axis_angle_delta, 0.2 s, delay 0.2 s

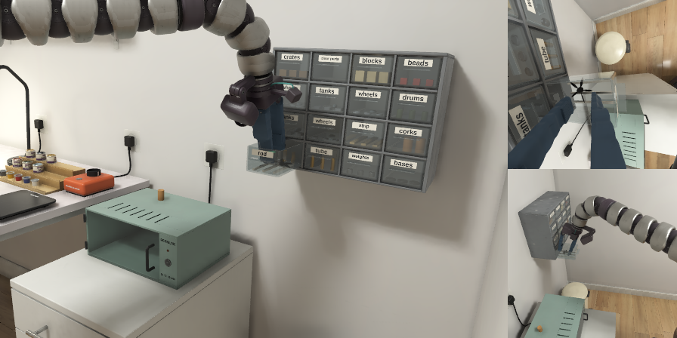R 785 300 360, 24 24 -94, -66 -67 -34, 44. Camera 484 -635 585, 26 93 -25, 96 -26 5

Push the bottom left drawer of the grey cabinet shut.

position: -2.2 -2.4 6.1
